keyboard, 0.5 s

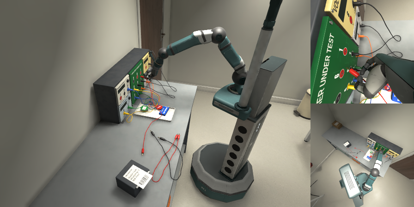R -77 668 1249, -78 53 -33, 32 79 52, 1, tips 20 34 107, 20 54 108, 6 46 62. Base. Camera 857, 0 58 81, 100 0 0

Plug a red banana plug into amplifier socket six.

> x1 thumb -2 -1 1 index 0 1 1
